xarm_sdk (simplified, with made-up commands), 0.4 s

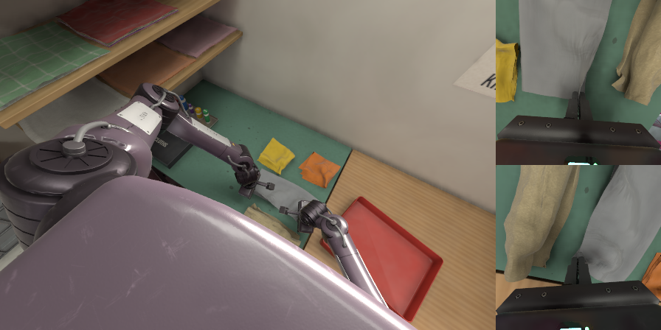R 413 -6 23, 16 8 -98, 87 46 18, 2. L 409 226 22, 18 -1 -98, -97 -18 -18, 2. Base. Head 35 59. Camera 111 40 837, 41 29 -86, 57 -82 0
right.set_servo_cartesian([412.5, -6.5, 22.6, 169.4, 0.2, 117.8])
right.set_gripper_position(13)
left.set_servo_cartesian([409.4, 225.8, 22.2, -169.7, -2.4, -80.0])
left.set_gripper_position(15)
base.move(0.0, 0.0, 0.0)
head.move(34.8, 59.4)

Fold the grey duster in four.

right.set_servo_cartesian([411.9, -6.4, 21.7, 169.7, 0.0, 118.2])
right.set_gripper_position(121)
left.set_servo_cartesian([408.9, 224.9, 21.8, -170.2, -2.7, -80.1])
left.set_gripper_position(138)
